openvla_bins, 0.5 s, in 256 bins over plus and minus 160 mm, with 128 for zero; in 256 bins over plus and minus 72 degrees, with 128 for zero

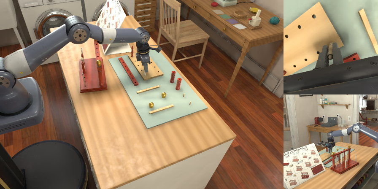R 25 -149 1308, 11 68 72, 16 70 -69, 12. Base. Camera 891, 4 -70 -71

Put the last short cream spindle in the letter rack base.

125 96 96 128 128 128 1 128 128 128
